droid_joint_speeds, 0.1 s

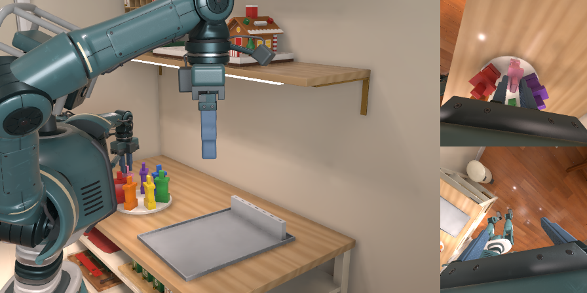R joints -16 145 44 78 -39 110 -153, 388 -283 540, 0 0 -100, 0 -100 0, 110. L joints 96 123 -99 64 -91 85 85, 34 766 127, 0 0 -100, 59 81 0, 24. Torso joints 468. Base. Camera 402 -987 737, 0 96 -28, 100 -1 -1

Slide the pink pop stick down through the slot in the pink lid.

[0.00, 0.00, 0.00, 0.00, 0.00, 0.00, 0.00, 0.00, -0.12, 0.02, 0.21, 0.04, 0.01, 0.12, 0.01, 0.78, 0.001, 0.000, 0.000, 0.00]
